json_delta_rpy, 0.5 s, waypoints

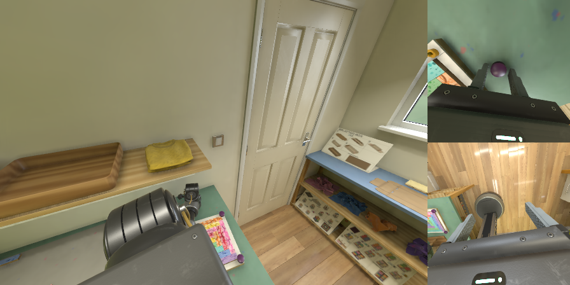R 458 -279 454, 0 0 -100, 0 -100 0, 110. L 276 660 17, 0 0 -100, 81 59 0, 44. Base. Head 61 28. Camera 95 80 848, 43 77 -47, 87 -49 0

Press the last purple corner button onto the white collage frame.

{"right": {"position": {"x": -0.2, "y": 0.0, "z": 0.1}, "rotation": {"roll": 0.0, "pitch": -0.1, "yaw": 0.0}}, "left": {"position": {"x": 0.2, "y": 0.1, "z": 6.3}, "grip": 0.23}, "head": {"pan": -0.1, "tilt": 0.1}}
